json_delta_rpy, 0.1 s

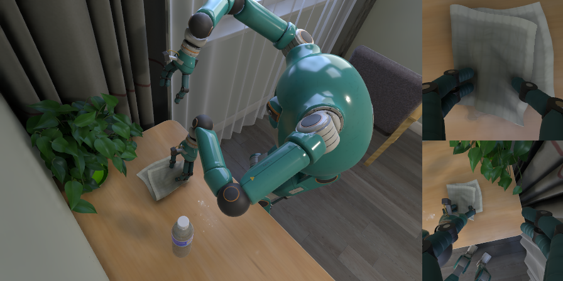R 549 90 303, 34 25 -91, 58 -81 0, 80, tips 0 -49 145, 12 48 147, -12 47 147. L 508 235 23, 35 32 -88, 59 -80 -5, 52, tips 0 35 145, 12 -33 146, -12 -34 146. Camera 421 781 892, -3 -64 -77, -99 -8 11

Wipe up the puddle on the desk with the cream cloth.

{"left": {"position": {"x": -8.0, "y": -8.5, "z": -0.2}, "rotation": {"roll": -0.3, "pitch": 0.3, "yaw": 0.0}}}
